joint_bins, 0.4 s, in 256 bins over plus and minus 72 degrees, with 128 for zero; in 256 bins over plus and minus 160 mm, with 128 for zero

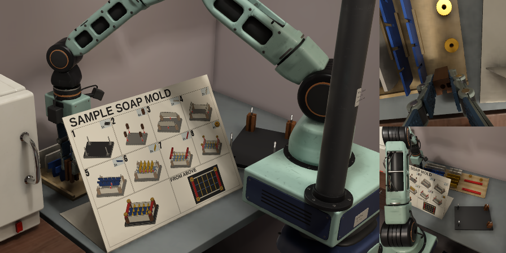R joints -24 50 6 81 -6 49 113, 548 274 73, 0 0 -100, -99 -15 -1, 23. Torso joints 426. Base. Camera -543 996 796, 62 -65 -43, -71 -70 3

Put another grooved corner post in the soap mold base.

133 115 130 128 129 142 118 23 128 128 128 128
